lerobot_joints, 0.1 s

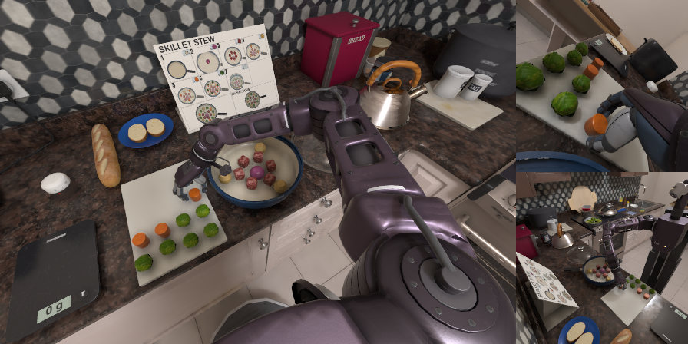R joints 83 37 -104 93 108 -41 -41, 483 -38 33, 0 0 -100, 9 100 0, 40, tips 13 13 105, 20 65 106, 6 66 105, -8 34 55, -18 33 50. Torso joints 726. Base. Camera 117 -40 537, 54 -30 -79, -50 -87 0
{"j1.pos": 83.3, "j2.pos": 37.4, "j3.pos": -104.4, "j4.pos": 93.4, "j5.pos": 107.8, "j6.pos": -40.9, "j7.pos": -41.1, "grip.pos": 50, "thumb_x.pos": 12.5, "thumb_y.pos": 12.9, "thumb_z.pos": 104.9, "index_x.pos": 20.0, "index_y.pos": 65.4, "index_z.pos": 105.6, "middle_x.pos": 5.6, "middle_y.pos": 66.0, "middle_z.pos": 105.3, "ring_x.pos": -8.1, "ring_y.pos": 33.7, "ring_z.pos": 55.1, "little_x.pos": -17.7, "little_y.pos": 33.1, "little_z.pos": 49.8, "t1.pos": 726.0, "forward.pos": 0.0, "left.pos": 0.0, "turn_left.pos": 0.0}

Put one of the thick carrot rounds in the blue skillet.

{"j1.pos": 83.3, "j2.pos": 37.4, "j3.pos": -104.4, "j4.pos": 93.4, "j5.pos": 107.7, "j6.pos": -40.9, "j7.pos": -41.1, "grip.pos": 46, "thumb_x.pos": 12.5, "thumb_y.pos": 16.0, "thumb_z.pos": 104.9, "index_x.pos": 20.0, "index_y.pos": 62.3, "index_z.pos": 105.6, "middle_x.pos": 5.6, "middle_y.pos": 63.6, "middle_z.pos": 105.3, "ring_x.pos": -8.2, "ring_y.pos": 33.7, "ring_z.pos": 54.4, "little_x.pos": -17.5, "little_y.pos": 33.1, "little_z.pos": 49.5, "t1.pos": 726.0, "forward.pos": 0.0, "left.pos": 0.0, "turn_left.pos": 0.0}
